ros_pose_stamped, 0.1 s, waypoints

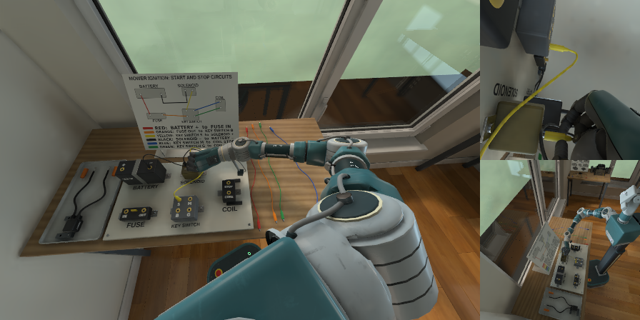R 513 -27 96, 76 49 -42, -43 87 24, 0, tips 15 37 105, 19 56 108, 7 45 63, -10 43 56, -22 41 51. Base. Head -29 57. Camera 113 -37 645, 47 -26 -84, -48 -88 0
pose: {position: {x: 0.5131, y: -0.0272, z: 0.0964}, orientation: {x: -0.128, y: 0.834, z: 0.221, w: 0.490}}
gripper: {position: 0.0000}
thumb: {thumb_x: 0.0152, thumb_y: 0.0373, thumb_z: 0.1047}
index: {index_x: 0.0186, index_y: 0.0558, index_z: 0.1079}
middle: {middle_x: 0.0066, middle_y: 0.0448, middle_z: 0.0630}
ring: {ring_x: -0.0101, ring_y: 0.0431, ring_z: 0.0557}
little: {little_x: -0.0223, little_y: 0.0414, little_z: 0.0509}
base: {forward: 0.0000, left: 0.0000, turn_left: 0.000}
head: {pan: -0.499, tilt: 1.001}

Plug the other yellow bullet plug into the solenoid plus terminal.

pose: {position: {x: 0.5136, y: -0.0272, z: 0.0859}, orientation: {x: -0.129, y: 0.833, z: 0.219, w: 0.491}}
thumb: {thumb_x: 0.0193, thumb_y: 0.0517, thumb_z: 0.0973}
index: {index_x: 0.0222, index_y: 0.0407, index_z: 0.0983}
ring: {ring_x: -0.0102, ring_y: 0.0433, ring_z: 0.0556}
little: {little_x: -0.0213, little_y: 0.0414, little_z: 0.0514}
base: {forward: 0.0000, left: 0.0001, turn_left: 0.001}
head: {pan: -0.498, tilt: 1.000}
